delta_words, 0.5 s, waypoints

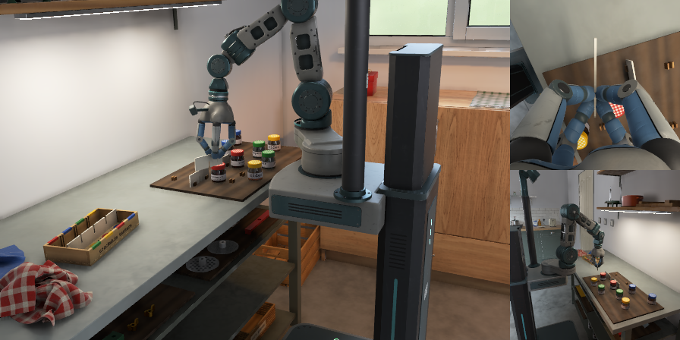R -137 468 1560, -10 99 -11, -4 10 99, 4, tips 0 -11 156, 12 0 156, 0 12 156, -12 0 156. Base. Camera 592, -1 32 95, 100 3 0

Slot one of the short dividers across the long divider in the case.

R left 115 near 164 tipnear 1 cw 26 tipleft 1 close 4t500513493i480498488m501481489r518498489 B500500500
